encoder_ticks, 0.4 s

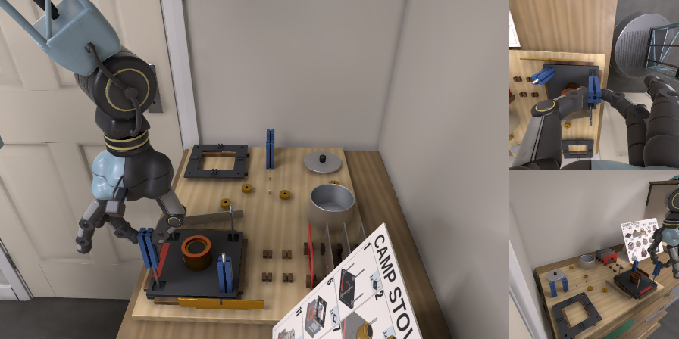R joints 37 28 41 136 -35 30 -140, 487 -1 170, -5 1 -100, -99 12 5, 15, tips 0 -20 175, 30 95 176, 0 19 177, -30 95 177. Torso joints 588. Base. Camera 646 -483 634, 5 81 -58, 100 -7 -2
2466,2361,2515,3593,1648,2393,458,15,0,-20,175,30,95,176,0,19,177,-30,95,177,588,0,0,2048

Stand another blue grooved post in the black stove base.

2388,2419,2423,3597,1559,2327,535,0,0,1,166,30,94,176,0,-14,161,-30,95,176,588,0,0,2048
